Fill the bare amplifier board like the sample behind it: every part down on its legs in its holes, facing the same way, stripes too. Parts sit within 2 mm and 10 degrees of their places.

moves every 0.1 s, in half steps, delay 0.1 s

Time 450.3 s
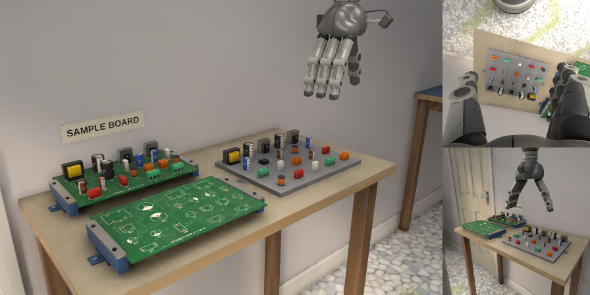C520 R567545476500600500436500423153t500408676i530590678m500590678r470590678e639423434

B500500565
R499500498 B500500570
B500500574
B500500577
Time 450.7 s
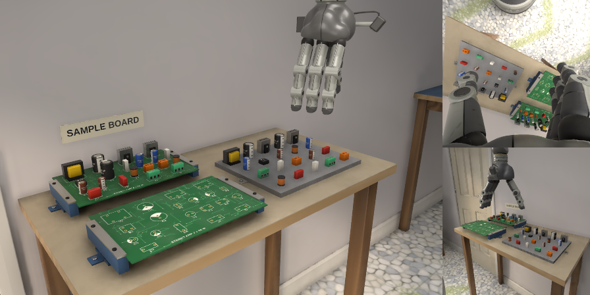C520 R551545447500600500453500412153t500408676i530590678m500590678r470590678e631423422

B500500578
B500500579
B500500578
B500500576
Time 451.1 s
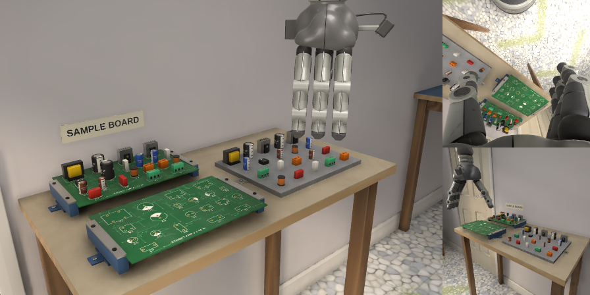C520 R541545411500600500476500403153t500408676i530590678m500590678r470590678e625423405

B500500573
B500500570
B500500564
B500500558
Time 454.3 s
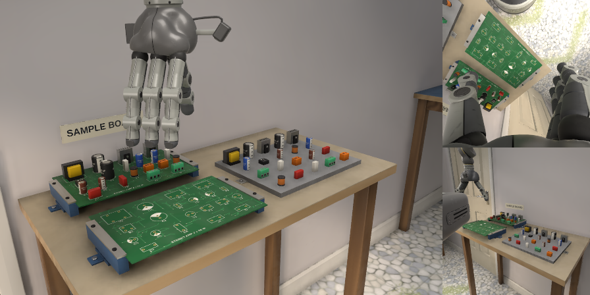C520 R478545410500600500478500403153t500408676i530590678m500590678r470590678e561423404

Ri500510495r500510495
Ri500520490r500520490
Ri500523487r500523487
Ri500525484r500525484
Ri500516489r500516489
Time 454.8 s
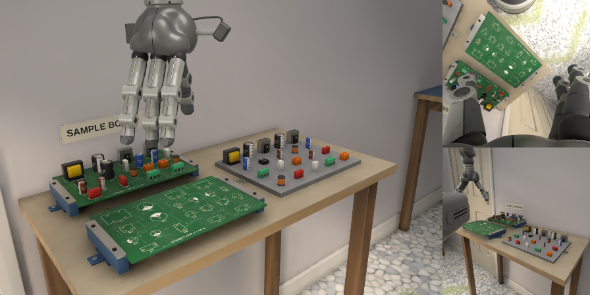C520 R478545410500600500478500403153t500407676i530610668m500590678r470610668e561423404

Ri500511491r500511491
Ri500504496r500504496
hold
R501500502500502500500t500508500m500493500
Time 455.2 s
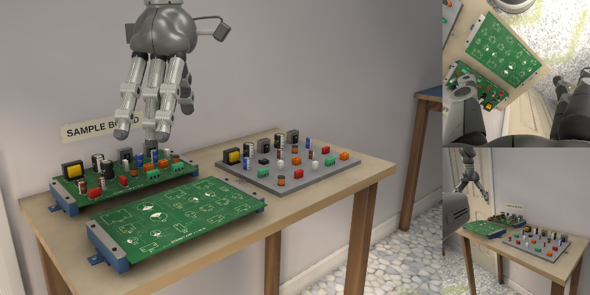C520 R478545410500600500478500403153t500407676i530624658m500590678r470624657e561423404

R504500509500506500500t500512500m500488500
R511500523500514500500t500511500m500489500
R521500544500524500500t500509499m500490499
R528500558500532500500t500508499m500489499
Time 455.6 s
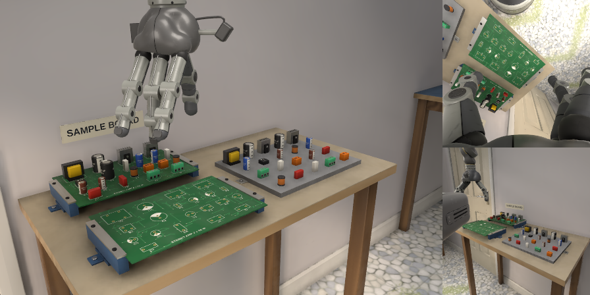C520 R479545414500600500470500405137t500419676i530625657m500578679r470625657e562422404

R531498563500538500500t500507500m500489500
R530498565500540500500t500507500m500488500
R532500565500538500500t500507500m500487500
R532500567500538500500t500507500m500488500
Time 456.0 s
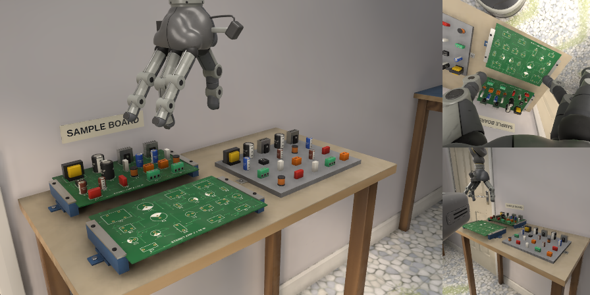C520 R486545428500600500443500418115t500427676i530625657m500565678r470625657e565420407

R532500567500540500500t500508499m500488500
R532500567500540500500t500508499m500488500
R530500565500538500500t500509500m500488500
R532500567500538498500t500509500m500488500
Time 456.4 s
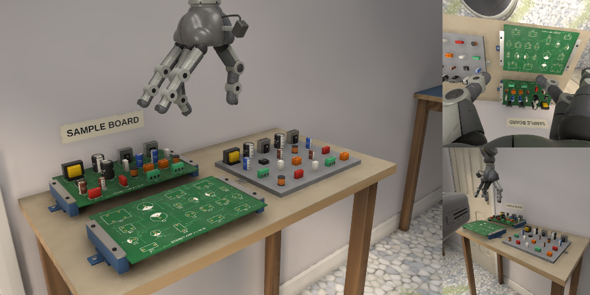C520 R493545443500600500421499439092t500435676i530625657m500550678r470625657e568419410

R532500565500538498500t500510500m500488500
R530500565500538500500t500510500m500488500
R530500567502538500500t500510500m500488500
R530500567502538500500t500511500m500488500
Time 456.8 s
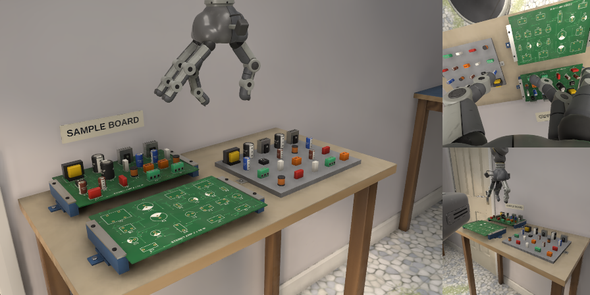C520 R500545458500600500406500465068t500445676i530625657m500537678r470625657e569420414

R532500567500540500500t500512500m500495500
R532500565500540500500t500512500m500495500
R532500565500538500500t500512500
R532500565500538500500t500512500
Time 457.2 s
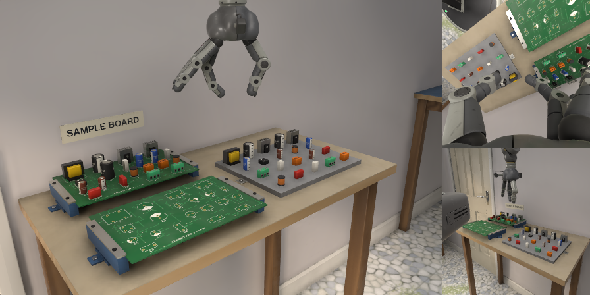C520 R507545473500600500400500495047t500458676i530625657m500528678r470625657e569421418

R530500565500538500500t500512500
R530500565500538500500t500504499i500498502m500492498r500498502
R532502567500540498500t500502500i500501500m500501500r500501500
R530516565500538500500t500504499i500500501m500496499r500500501
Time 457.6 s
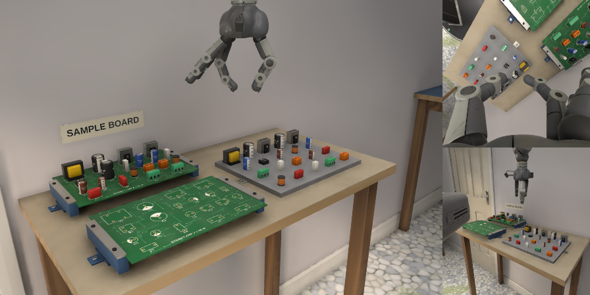C520 R514545488500600499403500525032t500468676i530624657m500524677r470624657e569423423

R530540567502538500500t500503500i500500499m500504501r500500499
R532564567502538500500
R532584567502538500500i500501499r500501499
R532596565500540500500e463560551
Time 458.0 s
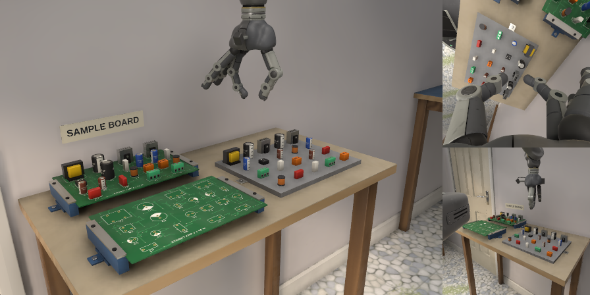C520 R521556502500600500415500553032t500471676i530624657m500526678r470624657e564429432

R530598565502538500500
R527596560502534500500
R525588549502530500500
R518570535501520502500
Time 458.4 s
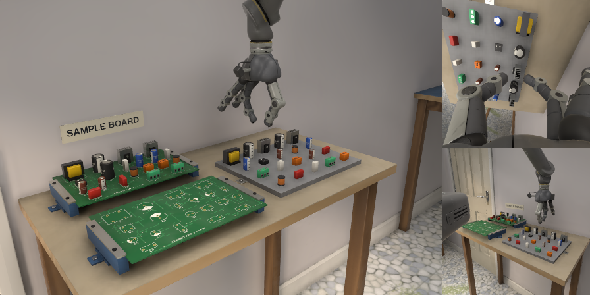C520 R528577516501600499434501575033t500471676i530625657m500527678r470625657e557444444

R507542516501510502500
R501518504
R499506498
hold
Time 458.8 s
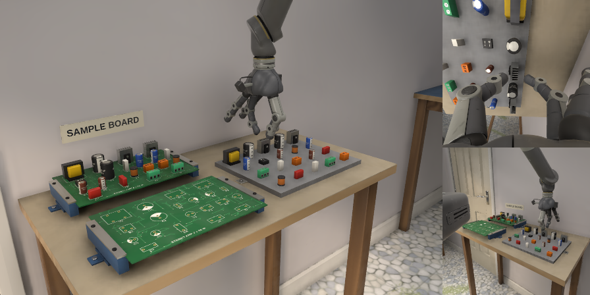C520 R529586520500600500440500580033t500471676i530625657m500527678r470625657e555452450

hold
hold
hold
R502518500t500503500m500497500
R504532499t500504500m500495500
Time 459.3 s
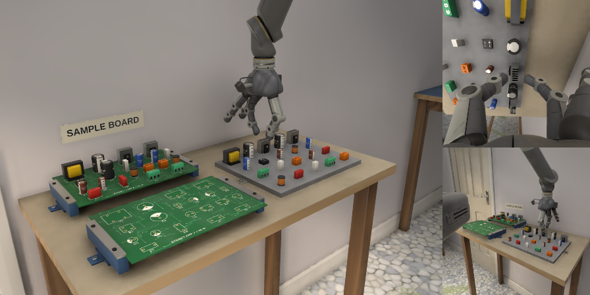C520 R529586520500600500439500580033t500471676i530625657m500527678r470625657e555452450

R502530499t500504500
R500516498t500504500m500495500
R500506500t500504500m500495500
Rt500504500m500495500
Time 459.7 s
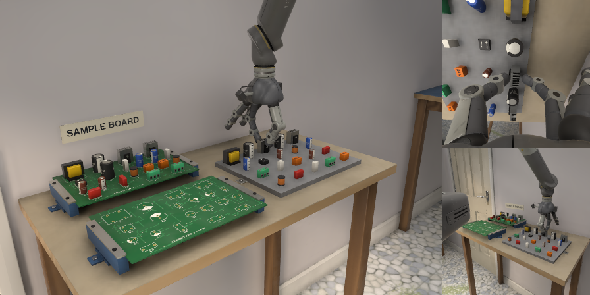C520 R530591519500600500439500579023t500475676i530625657m500521678r470625657e555455451

Rt500504500m500495500
Rt500499500m500495500
Rm500495500
Rt500502499i500499501m500497498r500499501
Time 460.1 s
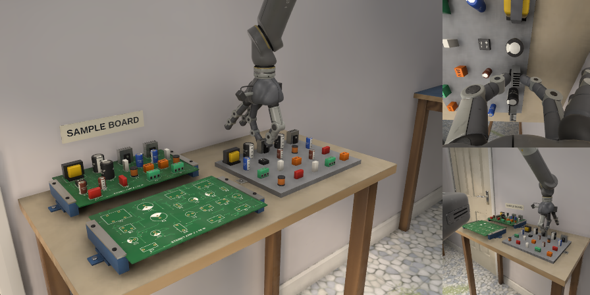C520 R530591519500600500439500579017t500477676i530625657m500517679r470625657e555455452

Rt500507498i500495504m500493497r500495504
Rt500509498i500493506m500493497r500493506
Ri500493506m500492497r500493506
Rt500508498i500492506m500490496r500492506
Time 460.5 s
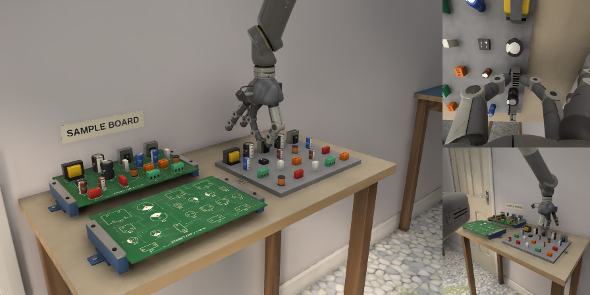C520 R530591519500600500439500579014t500478675i530620661m500515678r470620661e555455452

Rt500508497i500492506m500488495r500492506
Ri500492506r500492506
Ri500492505r500492505
R500498500t500508497i500492505m500488495r500492505
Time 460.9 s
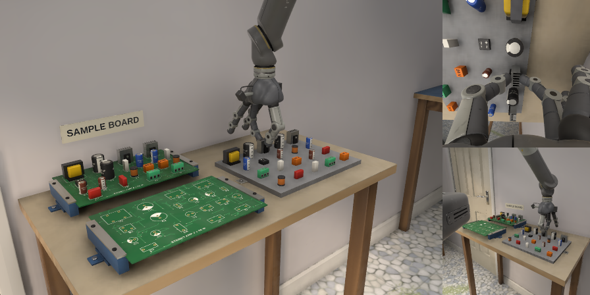C520 R530591519500600500439500579014t500479675i530611668m500515678r470611668e555455452

R500490500i500492505r500492505
R497476495i500492505r500492505
R488448481i500492504r500492504
R476424462
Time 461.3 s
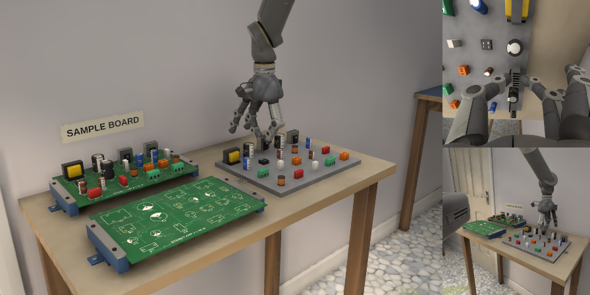C520 R529588518500600500439500579013t500479675i530602673m500515678r470602673e555453451

R458418433
R444428413i500497501r500497501
R435456401
R435482399
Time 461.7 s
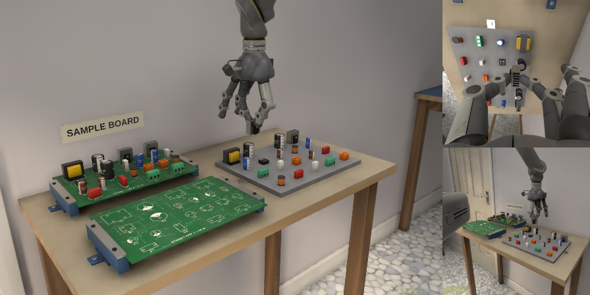C520 R519571503499600500439499580013t500479675i530596676m500515678r470596676e555440437

R435496399
R435500399
R437500399
R437502401e476502437
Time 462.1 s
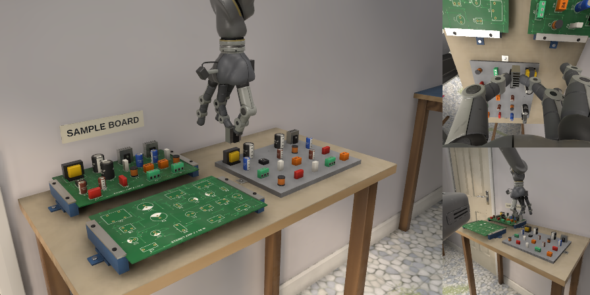C520 R504570480500600500439500580013t500479675i530595676m500515678r470595676e551436423

R437516401e471510440
R438530403
R450544423
R466550445
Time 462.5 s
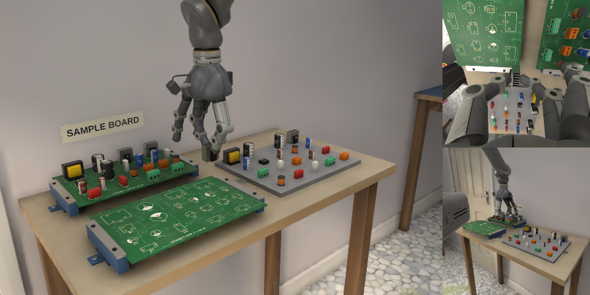C520 R491575459500600500439500580013t500479675i530595676m500515678r470595676e545438410

R480538471
R494522492
R500508500
hold
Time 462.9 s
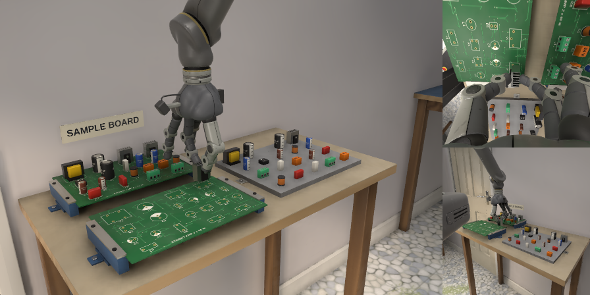C520 R487582453500600500439500579013t500479675i530595676m500515678r470595676e540443407

hold
hold
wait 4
R500504500499500498500
R500508500497500497500
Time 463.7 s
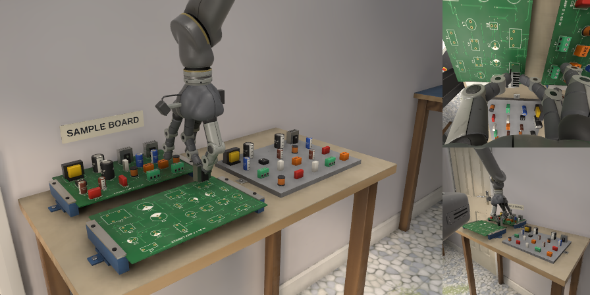C520 R487582453500600500439500579013t500479675i530595676m500515678r470595676e540443407

R500506500497500497500
hold
hold
R502500500
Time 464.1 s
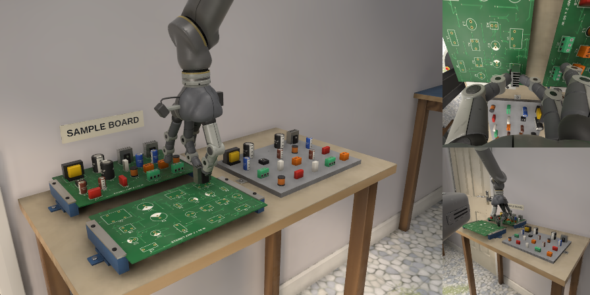C520 R487583453502600498439503579013t500479675i530595676m500515678r470595676e539445408

hold
R500502500
R500502500
R500504500
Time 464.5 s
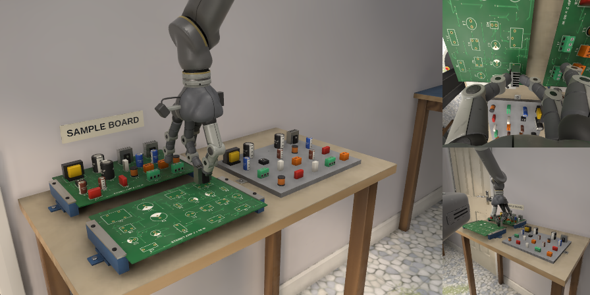C520 R487584453502600498439503579013t500479675i530595676m500515678r470595676e539445408

R500508500
R500508500
R500506500
R500504500
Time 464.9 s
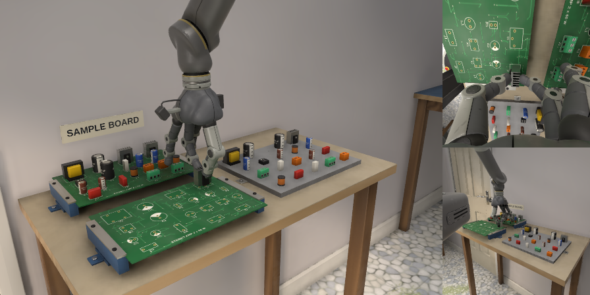C520 R487585453502600498439503579013t500479675i530595676m500515678r470595676e539446409

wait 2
Rt500506498m500491497
R502502500t500502499m500497499
Rt500499500m500501500
Rt500498500m500502500
R500502500t500496500m500503500
Rt500495500m500504500
